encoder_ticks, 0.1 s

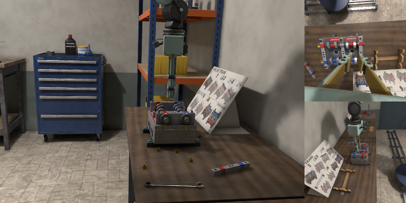R joints 72 47 97 0 35 -151, 284 -778 190, 0 -1 -100, 98 -19 0, 25. Torso joints 224. Base. Camera -879 -543 427, 96 -13 -23, -12 -99 3
2866,2581,3157,2046,2449,332,25,224,0,0,2048

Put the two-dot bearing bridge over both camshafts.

2901,2584,3145,2044,2464,492,32,224,0,0,2048
